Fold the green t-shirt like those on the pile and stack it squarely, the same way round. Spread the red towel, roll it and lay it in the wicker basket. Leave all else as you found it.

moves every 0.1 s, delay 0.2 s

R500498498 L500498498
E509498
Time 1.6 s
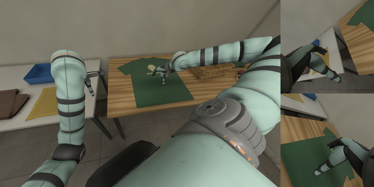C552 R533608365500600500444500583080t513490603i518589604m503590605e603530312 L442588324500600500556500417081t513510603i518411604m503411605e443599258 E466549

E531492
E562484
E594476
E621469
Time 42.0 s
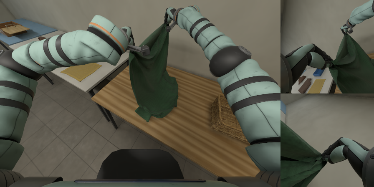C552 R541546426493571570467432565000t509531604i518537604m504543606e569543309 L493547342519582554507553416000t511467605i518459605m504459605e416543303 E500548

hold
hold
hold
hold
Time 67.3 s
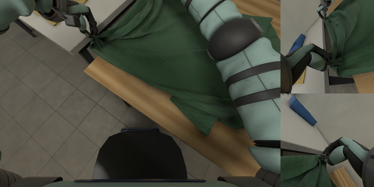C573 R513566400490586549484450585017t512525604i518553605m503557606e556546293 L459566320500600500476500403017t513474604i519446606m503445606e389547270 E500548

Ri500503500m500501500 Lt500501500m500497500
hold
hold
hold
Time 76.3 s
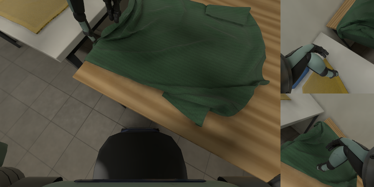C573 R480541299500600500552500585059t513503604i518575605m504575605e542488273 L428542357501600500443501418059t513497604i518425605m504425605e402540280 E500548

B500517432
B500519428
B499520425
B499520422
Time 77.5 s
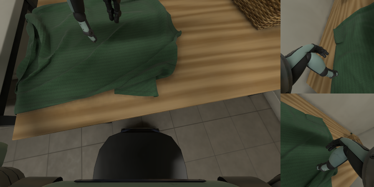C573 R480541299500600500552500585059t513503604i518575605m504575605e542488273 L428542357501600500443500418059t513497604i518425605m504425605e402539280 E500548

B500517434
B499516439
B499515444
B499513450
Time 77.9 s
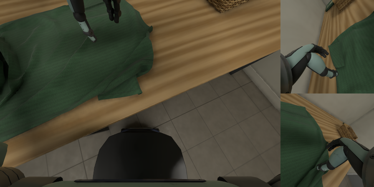C573 R480541299500600500552500585059t513503604i518575605m504575605e542488273 L428542357500600500443500418059t513497604i518425605m504425605e402540280 E500548

B499511457
B499509464
B499508471
B500506479
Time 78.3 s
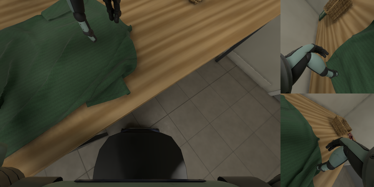C573 R480541299500600500552500585059t513503604i518575605m504575605e542488273 L428542357500600500443500418059t513497604i518425605m504425605e402540280 E500548

B500503486
hold
hold
hold
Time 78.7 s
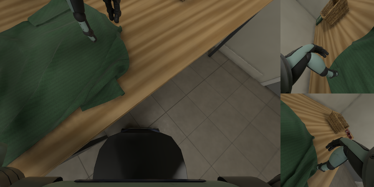C573 R480541299500600500552500585059t513503604i518575605m504575605e542488273 L428542357501600500443500418059t513497604i518425605m504425605e402540280 E500548

hold
hold
hold
hold
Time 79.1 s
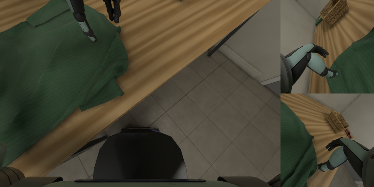C573 R480541299500600500552500585059t513503604i518575605m504575605e542488273 L428542357501600500443500418059t513497604i518425605m504425605e402540280 E500548

R502502500500501500500t500507500i500494500m500495500 L503501500t500493500i500505500m500505500
R503506501500503500500 L504506503
R505513503500506500500i500494500m500495500 L507513508i500505500m500505500
R506519505500509500500t500504500m500499500 L510519511500501500500t500496500m500501500
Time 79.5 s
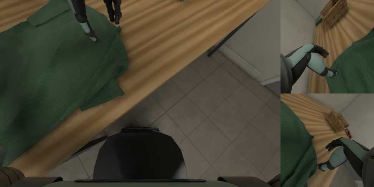C573 R481543299500600500554500584053t513506604i518572605m504573605e542489274 L429543357501600500443501418054t513494604i518427605m504427605e402540281 E500548

R507523506500511500500t501513499i500492500m500496499e492504500 L512523513t500487499i500509499m500504499
R507525506500512501500t500502500i500498500m500499500e488499495 L512524513500501501500t500497500i500503500m500502500
R505523504500513500500t500497500i500501500m500499500e484497492 L509522509t500503500i500499500
R504521502500512500500e482499492 L506521505
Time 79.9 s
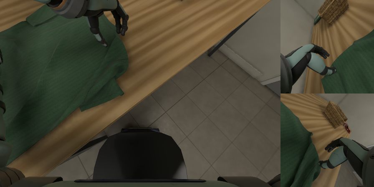C574 R483552302500600500565500576038t513516604i518565605m504569605e540489273 L433552363500600500442500418039t513484604i518434605m504431605e406543282 E500548

R503523500501507500500e486505498 L503523501i500498500
R502524500e491509503 L502525499
R501518500e495508504 L501518499
R501511499e497507504 L501510499
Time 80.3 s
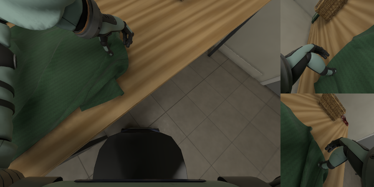C573 R484563303500600500575500566044t513511604i518567605m504569605e533489270 L435563366500600500442500419045t513489604i518432605m504432605e408549283 E500548

L501502498
R501499498
L501498498
hold
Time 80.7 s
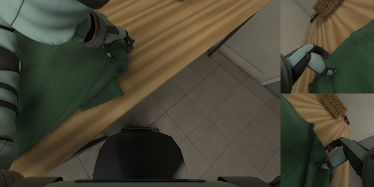C573 R484568303500600500575500566045t513511604i518568605m504569605e531491271 L435568366500600500442500419045t513490604i518432605m504432605e407553282 E500548

R501499500 L501499499500501500500
R501501499 L501500499
R501502499 L501501498
R501503499 L501502498
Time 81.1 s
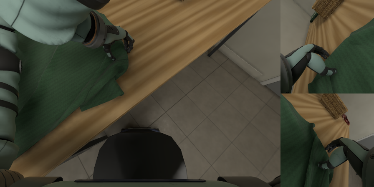C573 R484568303500600500575500566045t513511604i518568605m504569605e531491271 L435568366500600500441500419045t513490604i518432605m504432605e407553282 E500548

R500503499 L501502499
R500503499 L501502499
R501503499 L501503498
R501503499 L501503498
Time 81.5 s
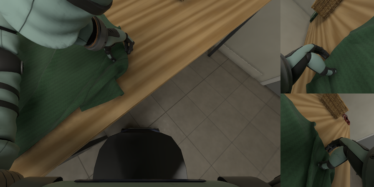C573 R484570303500600500575499566045t513511604i518568605m504569605e530492271 L435570366500600500441500419045t513490604i518432605m504432605e407554282 E500548

R501502499 L500502499
R501498499 L501498498
L501498499
Lt500500501
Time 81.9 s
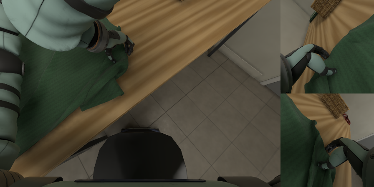C573 R484572304500600500575500566045t513511604i518568605m504569605e530493272 L435572366500600500441500419045t513489604i518432605m504432605e407555282 E500548

hold
R501499499 L501498498
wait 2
Rt499500501
L501500499t499500500
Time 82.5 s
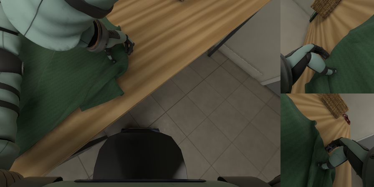C573 R484571304500600500575500566045t513510605i518568605m504569605e530492272 L435571366500600500441500419045t513489605i518432605m504432605e407555282 E500548

R501500499
R501501499 L500501499
R501502499
R501502499500500500500 L501502499t499500499
hold
Rt499499499
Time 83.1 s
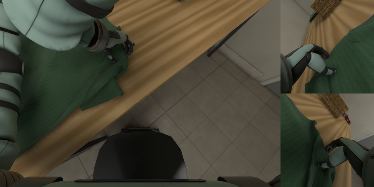C573 R484572304500600500575500566044t513511605i518568605m504569605e530493273 L435571366500600500441500419045t513489605i518432605m504432605e407555282 E500548

hold
R501501499
hold
L500501499
Lt500500501
Rt499505500i500496500m500496500 Lt500495501i500505500m500505500
R500501499i500495500m500495500 L500501498
R499501498i500495500m500495500 L499502497i500505500m500505500
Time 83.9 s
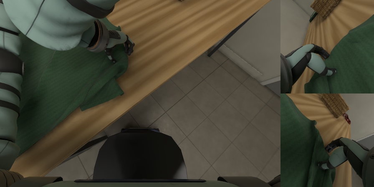C573 R484572304500600500575500566045t513511604i518567605m504569605e530493273 L435572366500600500441500419045t513489604i518432605m504432605e407555282 E500548

R499501498t500504500i500495500m500495500 L499502497t500495500i500504500m500505500
R499501498t500504500i500495500m500495500 L499502498t500496500i500504500m500505500
R499501498t500504500i500495500m500495500 L499502498t500496500i500504500m500505500
R499502498i500495500m500495500 L499502497t500495500i500504500m500505500
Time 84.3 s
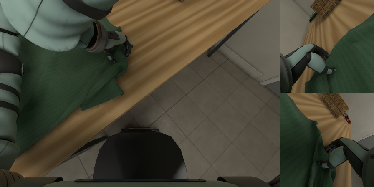C573 R483572303500600500575500566034t513515604i518561605m504562605e530493273 L434572365500600500441499419034t512485605i518438605m504439605e407555282 E500548

R499502498t499504500i500495500m500495500 L499502497t500495500i500504500m500505500
R499501498i500495500m499495500 L499502498t500495500i500504500m500505500
R499502498t500503501i500495500m499495500 L499502498t500495500i500504500m500505500
R499502498t500503501i500495500m500495500 L499502497t500495500i500504500m500505500
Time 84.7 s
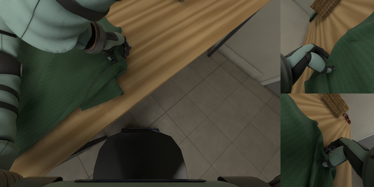C573 R482572303499600500575500566024t513519604i518555605m504556605e529493272 L433571364499600500441499419024t512481605i518443605m504445605e406556281 E500548

R499502497t500503501i500495500m500495500 L499502497t500495500i500504500m500505500
R499502497t500504500i500494500m500495500 Lt500495500i500505500m500506500
R499502498t500504500i500494500m500495500 L500502498t500495500i500505500m500506500
R499502498t499504500i500493499m500495500 L499502497t500494500i500505500m500506500
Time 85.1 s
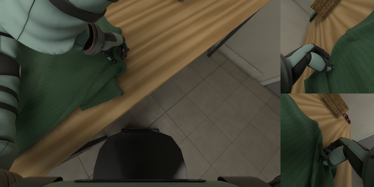C573 R481572302500600500575500566014t513523604i518550606m503550605e528493271 L433571364500600500441500419015t513476605i518448605m504451606e405556281 E500548

R499502498t500504500i500492499m500495500 L499502497t500494500i500505500m500506500
R499502498t500504500i500493498m500494499 L499503498t500494500i500505500m500507499
R499502498t500504500i499493498m500494499 L499503498t500493500i500506500m500507499
R499502498t499505500m500494499 L498502497t501498499i500507499m500504498
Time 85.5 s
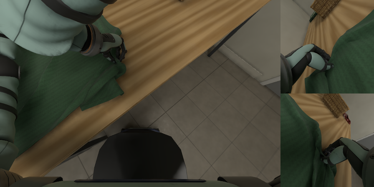C573 R481572301500600500575500566004t513527604i519545606m503544606e527493271 L432571363500600500441500419006t512472605i518453606m504456607e404556280 E500548

R499502498t500510497i498491497m501496498 L498503497i500508498m500503498
R499502497t502524490i497481492m501491495 Lt502484495i499510496m500508496
Rt504534481i497473485m502486491 L499502498t503471489i498517492m501512494
Rt505535480 Lt506461480i497524487m502516491
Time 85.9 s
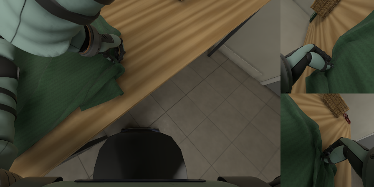C573 R480571300500600500575500566001t513529605i518543606m503542606e526492270 L432571362500600500441500419003t512472605i519456606m503457607e403557279 E500548

R500502499i496475485 Lt506461478i497525486
Rt505535481
Ri496474485e495501498
hold
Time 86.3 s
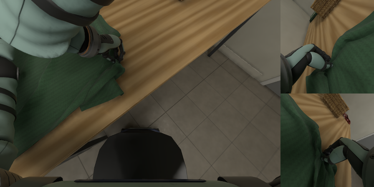C573 R480572300500600500575500566000t513530604i518543606m503542606e526492270 L431571362500600500441500419001t511470605i518456606m503457607e402557279 E500548

hold
Lm502517490
hold
R500501499
R500498499 L501499499
R501492499500499500500 L500493499
R501484499500498500500 L500484499
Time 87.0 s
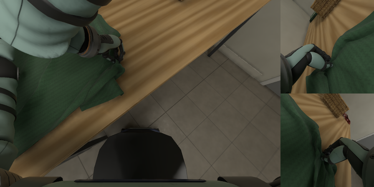C573 R480572300500600500575500566000t513530604i518543606m503542606e525491268 L431571362500600500441500419000t512470605i518456606m503457607e402557279 E500548

R502476498500497500500m502485492 L502475498500499500500
R503472496500496500500 L502471497500498500500
R503472497500494500500m502485491 L500471496500497500500
R504475498500491500500 L497475493500494500500
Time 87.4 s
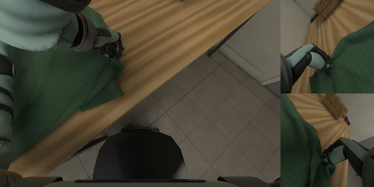C573 R480565299500600500573500568000t513530604i518542606m503542606e528487266 L432565361500600500442500419001t512470605i518457606m503457607e403553279 E500548

R506478499500489500500m502485491 L494478489500492500500
R508479500500488500500 L490479485500492500500
R510479500500489500500e523497506 L488478481500492500500
R511479500500490500500 L487479479500492500500
